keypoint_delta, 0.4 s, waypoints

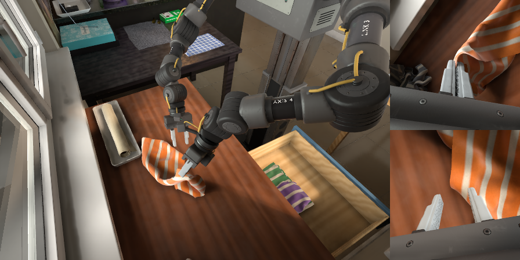R -69 738 567, 8 85 -52, -94 -11 -31, 43. L -42 610 349, -51 82 -26, 40 49 77, 2. Camera 1606, -1 76 65, 100 1 0

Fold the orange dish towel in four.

R501515492 L500500500498498497502502504
